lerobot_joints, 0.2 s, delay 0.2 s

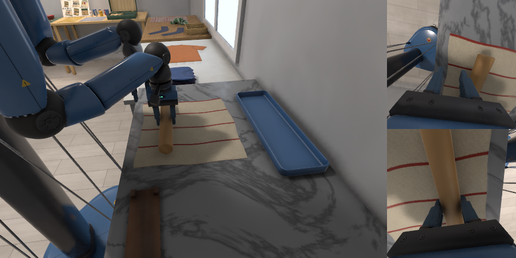R joints -25 -7 107 0 -100 -43, 364 -86 38, 0 0 -100, -92 38 0, 43. L joints -36 -7 115 0 -108 -76, 326 37 81, 0 0 -100, 92 -38 0, 40. Torso joints 805. Base. Camera 188 -635 446, 36 70 -62, 88 -48 -3
{"right_j1.pos": -24.7, "right_j2.pos": -7.0, "right_j3.pos": 106.7, "right_j4.pos": -0.2, "right_j5.pos": -99.7, "right_j6.pos": -43.0, "right_grip.pos": 45, "left_j1.pos": -36.0, "left_j2.pos": -7.5, "left_j3.pos": 115.0, "left_j4.pos": -0.1, "left_j5.pos": -107.6, "left_j6.pos": -76.4, "left_grip.pos": 42, "t1.pos": 804.8, "forward.pos": 0.0, "left.pos": 0.0, "turn_left.pos": 0.0}

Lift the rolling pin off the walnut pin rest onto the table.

{"right_j1.pos": -24.4, "right_j2.pos": -7.1, "right_j3.pos": 104.7, "right_j4.pos": -0.2, "right_j5.pos": -97.6, "right_j6.pos": -43.8, "right_grip.pos": 35, "left_j1.pos": -36.0, "left_j2.pos": -7.5, "left_j3.pos": 115.0, "left_j4.pos": -0.1, "left_j5.pos": -107.6, "left_j6.pos": -76.3, "left_grip.pos": 42, "t1.pos": 804.9, "forward.pos": -0.1, "left.pos": 0.0, "turn_left.pos": 0.0}
